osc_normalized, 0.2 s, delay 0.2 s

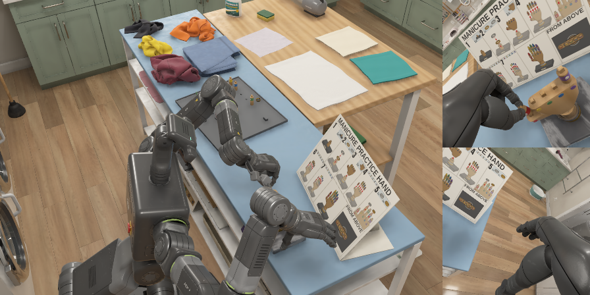R 411 -400 322, 0 0 -100, 100 0 0, 96, tips 15 -12 123, 21 106 124, 4 106 125, -13 107 122, -28 104 102. L 426 -64 183, 6 1 -100, -98 -18 -6, 0, tips 15 -38 124, 17 -54 126, 6 -45 63, -11 -43 56, -22 -42 51. Base. Camera 90 -1026 1296, 14 72 -68, 97 -23 -5

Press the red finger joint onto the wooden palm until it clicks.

[0.000, 0.000, 0.000, 0.000, 0.000, 0.000, -1.00, 0.000, 0.000, 0.000, 0.000, 0.000, 0.000, 0.000, 0.000, 0.000, 0.000, 0.000, 0.000, 0.000, 0.000, 0.000, -0.006, 0.008, -0.011, 0.000, 0.000, 0.021, 1.00, 0.000, 0.000, 0.000, 0.000, 0.000, 0.000, 0.000, 0.000, 0.000, 0.000, 0.000, 0.000, 0.000, 0.000, 0.000, 0.000, 0.000, 0.000]
